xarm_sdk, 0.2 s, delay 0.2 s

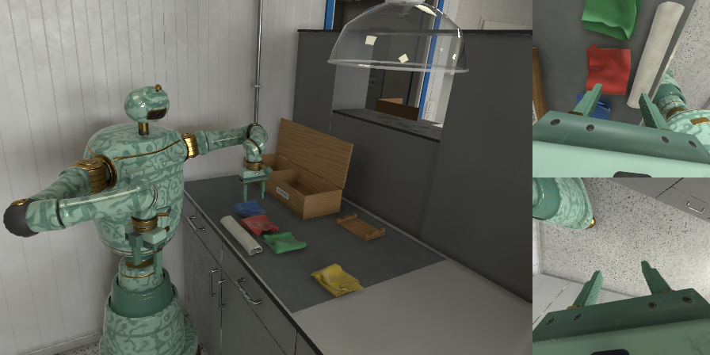R 425 -342 1040, -1 0 -100, 100 -1 -1, 68. L 426 226 1051, 1 1 -100, -53 -85 -2, 66. Base. Camera 1125 -976 1644, -44 83 -34, 87 49 5
right.set_servo_cartesian([424.6, -342.1, 1040.1, -179.7, -0.1, 89.5])
right.set_gripper_position(528)
left.set_servo_cartesian([426.3, 225.6, 1051.1, -178.9, -0.3, -31.7])
left.set_gripper_position(510)
base.move(0.0, 0.0, 0.0)

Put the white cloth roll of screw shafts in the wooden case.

right.set_servo_cartesian([424.4, -342.2, 1040.1, -179.6, -0.1, 89.5])
left.set_servo_cartesian([423.9, 162.2, 991.1, -179.8, -0.4, -31.7])
left.set_gripper_position(533)
base.move(0.0, 0.1, 0.0)
